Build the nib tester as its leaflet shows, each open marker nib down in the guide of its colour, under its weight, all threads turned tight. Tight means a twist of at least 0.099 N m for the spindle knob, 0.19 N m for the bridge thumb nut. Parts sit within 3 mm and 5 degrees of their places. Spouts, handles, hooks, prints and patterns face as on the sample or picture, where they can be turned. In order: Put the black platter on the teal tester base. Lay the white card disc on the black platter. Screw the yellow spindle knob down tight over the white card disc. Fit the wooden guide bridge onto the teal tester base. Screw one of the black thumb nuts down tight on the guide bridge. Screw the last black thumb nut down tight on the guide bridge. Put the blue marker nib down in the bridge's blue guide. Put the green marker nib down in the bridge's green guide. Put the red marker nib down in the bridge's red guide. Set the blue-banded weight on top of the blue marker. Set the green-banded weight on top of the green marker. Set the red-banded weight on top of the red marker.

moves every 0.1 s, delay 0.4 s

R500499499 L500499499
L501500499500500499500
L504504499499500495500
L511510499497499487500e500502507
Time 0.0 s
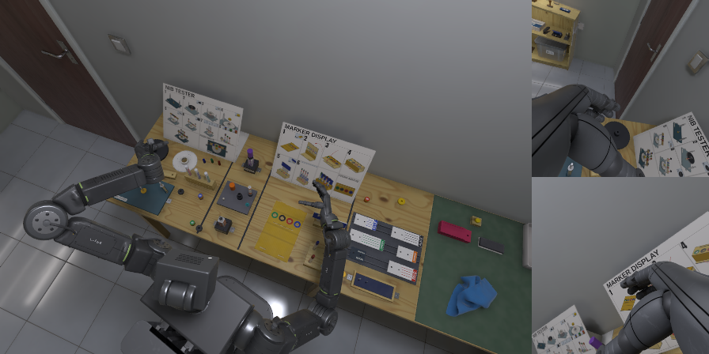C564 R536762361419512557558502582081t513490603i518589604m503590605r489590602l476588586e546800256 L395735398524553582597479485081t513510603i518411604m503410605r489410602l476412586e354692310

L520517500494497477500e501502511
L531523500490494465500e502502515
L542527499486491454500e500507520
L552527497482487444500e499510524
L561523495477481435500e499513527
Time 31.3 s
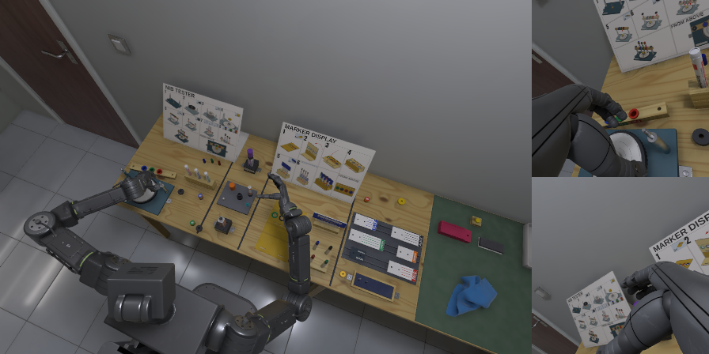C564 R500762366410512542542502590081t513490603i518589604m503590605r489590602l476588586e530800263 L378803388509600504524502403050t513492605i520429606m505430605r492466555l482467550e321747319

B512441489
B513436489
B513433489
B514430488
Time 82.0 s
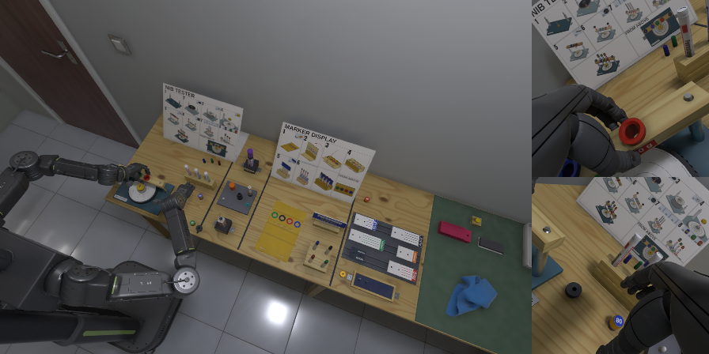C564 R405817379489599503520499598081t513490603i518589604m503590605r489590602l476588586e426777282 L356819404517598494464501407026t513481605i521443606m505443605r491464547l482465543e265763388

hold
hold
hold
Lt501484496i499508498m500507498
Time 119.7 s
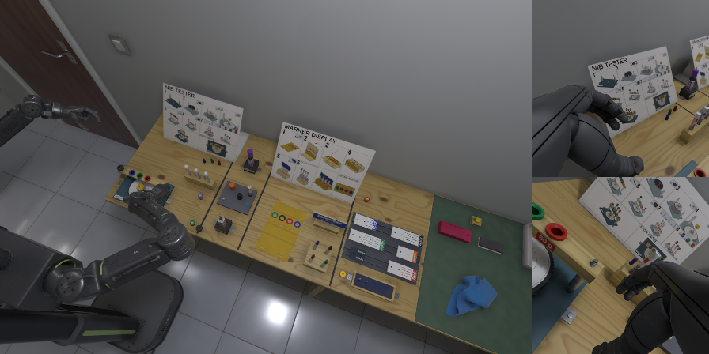C564 R387814374500600501536499593063t512501604i520577605m505577605r492533556l482533550e428740302 L318759435552576462442500419041t513487605i520434606m505434605r491466555l482468550e227746384

R552527464
R547525467
R539521473
R528514480
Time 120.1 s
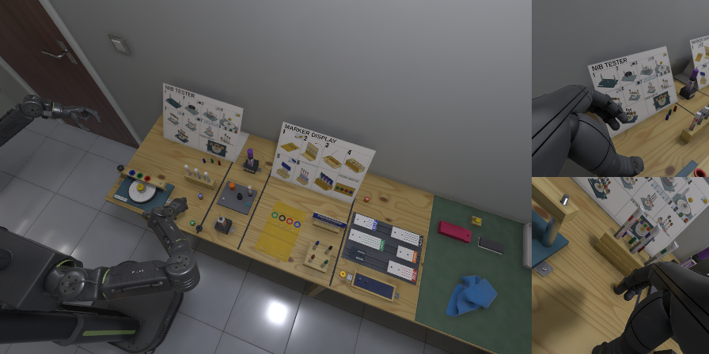C564 R405823361500600500536500593063t512501604i520577605m505577605r492533556l482533550e433746281 L318759435552576463442500419041t513487605i520434606m505434605r491466555l482468550e227746384

R518509487
hold
hold
hold
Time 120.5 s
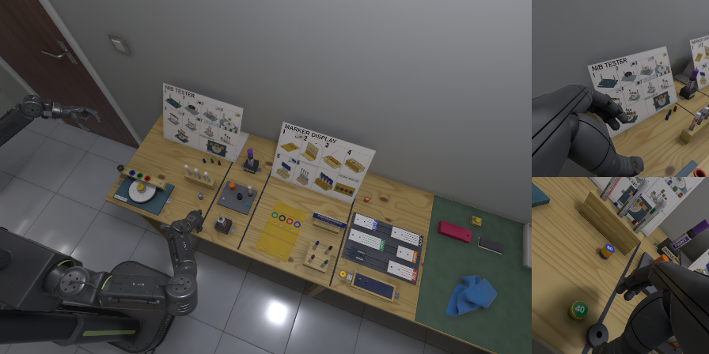C564 R419831351500600500536500593063t512501604i520577605m505577605r492533556l482533550e432748268 L318759435552576463442500419041t513487605i520434606m505434605r491466555l482468550e227746384

R499499499
hold
hold
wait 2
R498499500
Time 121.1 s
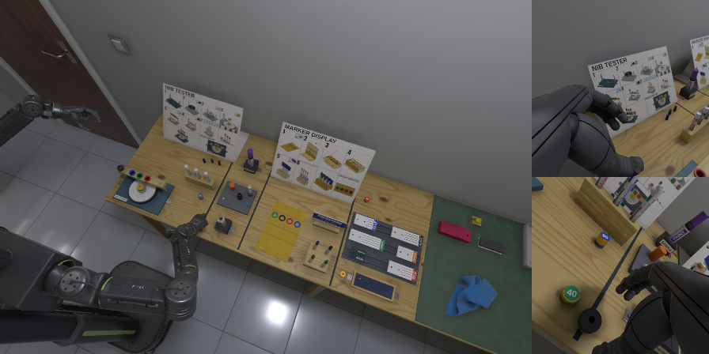C564 R422832350500600500536500593063t512501604i520577605m505577605r492533556l482533550e432748266 L318759435552577462442500419041t513487605i520434606m505434605r491466555l482468550e227746384

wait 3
R498505500t500501500i500498500m500499500
R496511501t500505500i500495500m500495500
R495517501i500495500
R495519501t500505500i500495500m500495500
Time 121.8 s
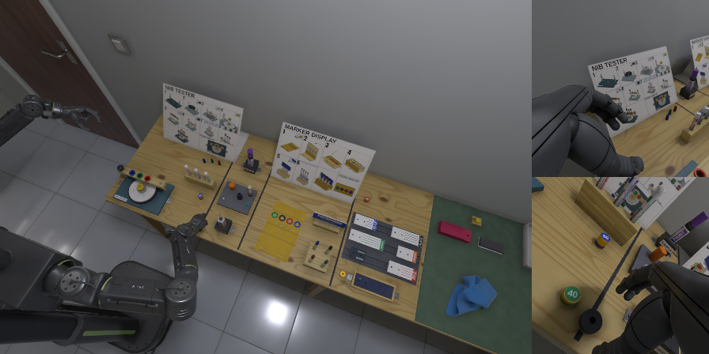C564 R421832350500600500536500593063t512501604i520577605m505577605r492533556l482533550e432748266 L318759435552576462442500419041t513487605i520434606m505434605r491466555l482468550e227746384

R496519500t500505500i500495500m500495500
R497517499t500505500i500495500m500495500
R498514499t500505500i500495500m500495500
R499510500t500505500i500495500m500495500
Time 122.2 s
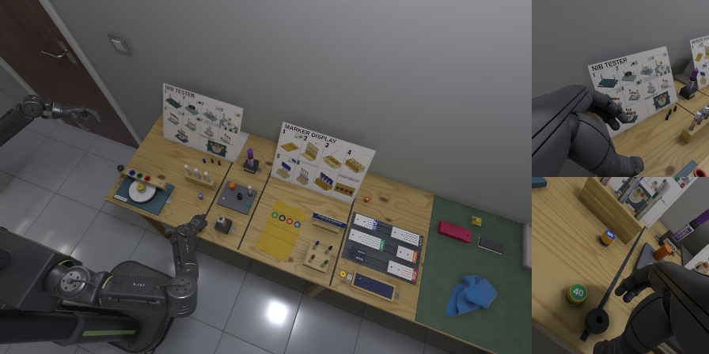C564 R420837351500600500536500593054t513506604i520572605m505572605r492533556l482533550e432750270 L318759435552577462442500419041t513487605i520434606m505434605r491466555l482468550e227746384

R500506500t500504500i500495500m500495500
Rt500504500i500495500m500495500
Rt500504500i500495500m500495500
Rt500504500i500495500m500495500
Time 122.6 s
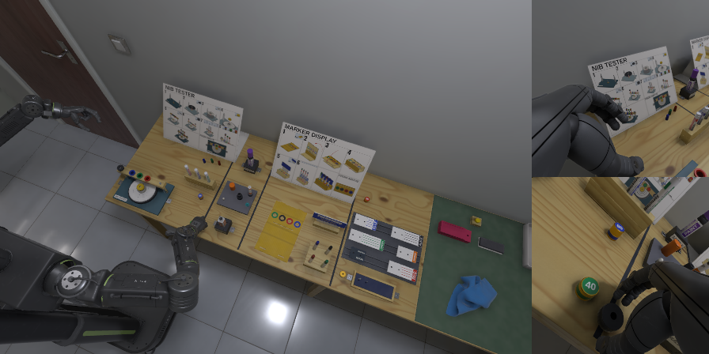C564 R420842351500600500536500593042t513511604i520566605m505566605r492533556l482533550e432752273 L318759435552577462442500419041t513487605i520434606m505434605r491466555l482468550e227746384

Rt500504500i500495500m500495500
Rt500504500i500495500m500495500
Rt500504500i500495500m500495500
Rt500499500i500497500m500495500
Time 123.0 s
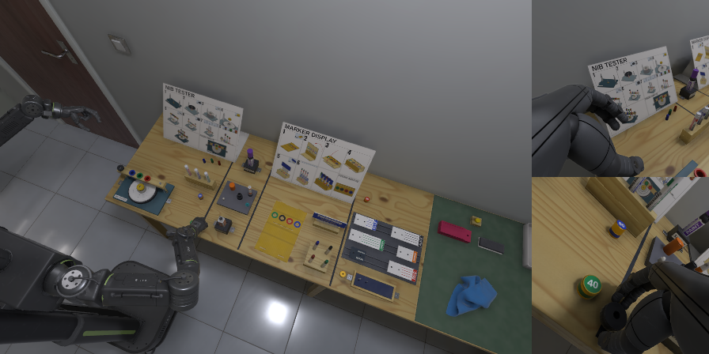C564 R420843351500600500536500593032t513516604i520560605m505560605r492533556l482533550e432752273 L318759435552576462442500419041t513487605i520434606m505434605r491466555l482468550e227746384

Ri500501500m500495500
R499500499t501509498i499496499m500497498r500500499l500500499
Rt501519495i499492497m500495497r500500497l500500498
Rt501517497i499493499m500497498l501500498
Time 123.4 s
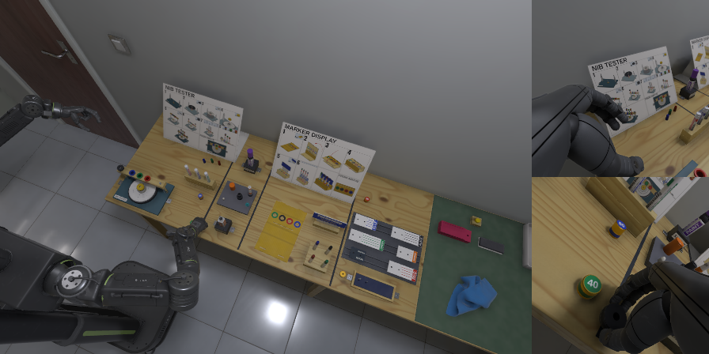C564 R420843351500600500536500593026t513517605i520556606m505555606r492533556l482533550e432752273 L318759435552576462442500419041t513487605i520434606m505434605r491466555l482468550e227746384

Rt501516497i499493498m500494498l501500498
Ri499492498r500500498l501501498
R499497499t501515496m500493497r500500498
R499492499r500500498l500500498
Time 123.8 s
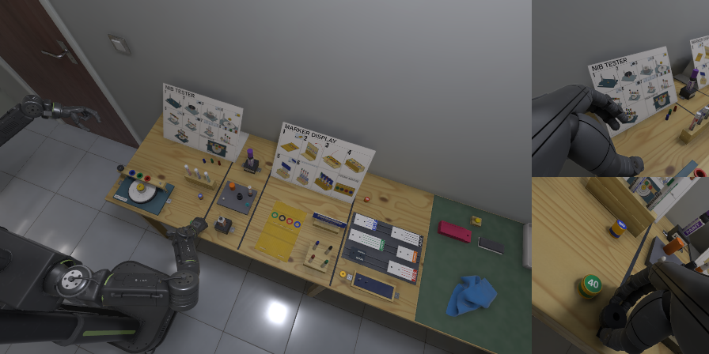C564 R420843351500600500536500593023t513519604i520555605m505555605r492533554l482533549e432752273 L318759435552576462442500419041t513487605i520434606m505434605r491466555l482468550e227746384

R498483501500499500500t502516496r500500498l500500498
R495473504500498500500
R487468513500494500500i498491497r500500498l500500498
R476467523500488500500
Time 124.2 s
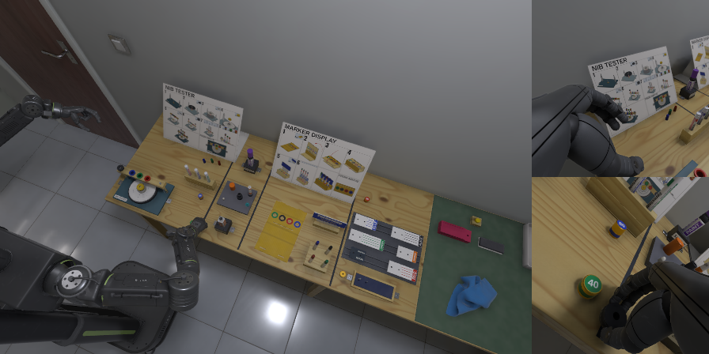C564 R420842351500600500536500593023t513520604i520555605m505555605r492533551l483534547e432752273 L318759435552576462442500419041t513487605i520434606m505434605r491466555l482468550e227746384

R465469534500482500500
R459471541500479500500r500501499l500501499
R456472544500478500500t501517495m499493497
R455472545500478501500r500501499e496486549
